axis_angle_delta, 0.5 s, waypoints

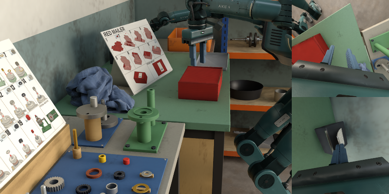R 737 -481 131, 80 -17 -57, 56 -12 82, 0. L 484 284 195, -5 -2 -100, 79 61 -5, 36. Base. Camera 672 1540 523, 0 -94 -34, -100 1 -3

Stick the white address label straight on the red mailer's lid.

right position: -4.0 0.0 7.0; rotation: 0.47 0.56 -0.68 0.5
left position: 0.0 0.1 0.0
base: 0.0 0.0 0.0
